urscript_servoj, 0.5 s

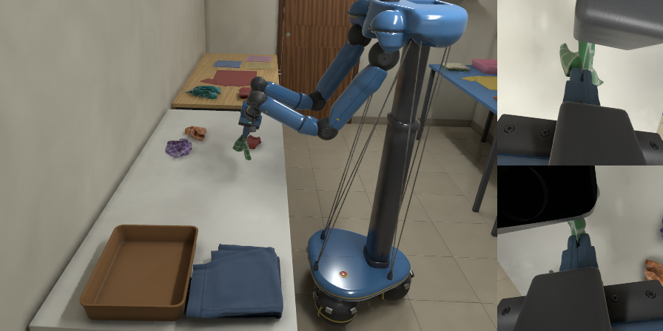R joints -19 27 89 -3 -102 -72, 605 -48 192, 24 3 -97, 97 -1 24, 3. L joints -11 24 91 21 -96 -76, 606 33 196, 22 -41 -88, -97 0 -24, 2. Torso joints 747. Base. Camera 557 1834 950, 2 -89 -45, -100 -3 2
servoj([-0.3279, 0.4653, 1.5576, -0.0511, -1.7822, -1.2517]) # right
rq_move(247) # right
servoj([-0.1918, 0.4180, 1.5857, 0.3702, -1.6738, -1.3349]) # left
rq_move(250) # left
set_torso([0.747])
set_base([0.000, 0.000, 0.0000])

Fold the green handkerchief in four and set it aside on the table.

servoj([-0.3233, 0.4631, 1.5609, -0.0481, -1.7824, -1.2544]) # right
rq_move(249) # right
servoj([-0.1962, 0.4194, 1.5846, 0.3660, -1.6735, -1.3321]) # left
rq_move(247) # left
set_base([-0.011, 0.097, -0.0022])
